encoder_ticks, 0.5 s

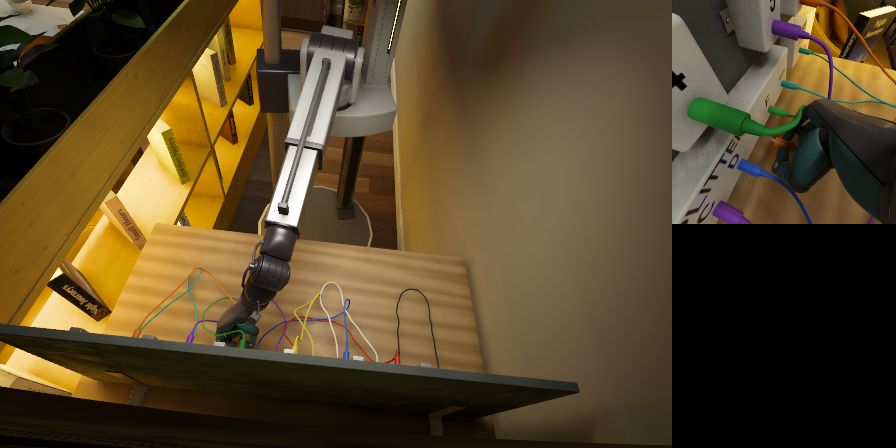R joints 18 77 187 -26 -52 109, 768 -282 49, 54 13 -83, -19 -95 -27, 0, tips 17 36 105, 19 58 104, 7 32 70, -8 29 64, -17 31 56. Torso joints 705. Base. Camera 1011 -161 899, -57 15 -81, 12 99 9
2251,2927,187,1753,1455,3284,0,17,36,105,19,58,104,7,32,70,-8,29,64,-17,31,56,705,0,0,2048

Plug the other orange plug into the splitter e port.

2250,2928,194,1750,1458,3299,0,19,46,99,21,49,98,7,32,70,-8,29,63,-16,31,57,705,0,0,2048
